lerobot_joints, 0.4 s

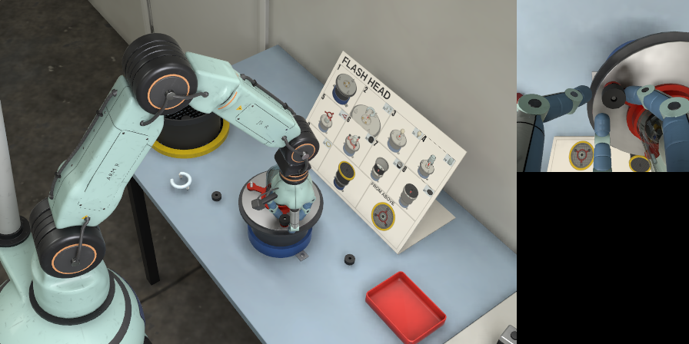R joints 12 21 112 3 39 -74, 425 -89 150, -1 0 -100, 49 87 0, 35, tips 0 -22 147, 23 21 149, -21 11 147. Torso joints 271. Base. Camera -181 -851 1408, 37 55 -75, 83 -56 0
{"j1.pos": 11.7, "j2.pos": 20.8, "j3.pos": 112.2, "j4.pos": 2.7, "j5.pos": 39.4, "j6.pos": -74.3, "grip.pos": 24, "thumb_x.pos": 0.0, "thumb_y.pos": -21.8, "thumb_z.pos": 146.7, "index_x.pos": 22.7, "index_y.pos": 20.5, "index_z.pos": 148.5, "middle_x.pos": -20.9, "middle_y.pos": 11.3, "middle_z.pos": 147.5, "t1.pos": 271.1, "forward.pos": 0.0, "left.pos": 0.0, "turn_left.pos": 0.0}

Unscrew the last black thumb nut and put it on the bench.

{"j1.pos": 9.8, "j2.pos": 18.1, "j3.pos": 117.1, "j4.pos": 2.0, "j5.pos": 37.0, "j6.pos": -72.2, "grip.pos": 19, "thumb_x.pos": 0.0, "thumb_y.pos": -21.8, "thumb_z.pos": 146.6, "index_x.pos": 19.9, "index_y.pos": 11.5, "index_z.pos": 147.7, "middle_x.pos": -18.8, "middle_y.pos": 10.7, "middle_z.pos": 146.5, "t1.pos": 270.9, "forward.pos": -0.4, "left.pos": 0.0, "turn_left.pos": 0.0}
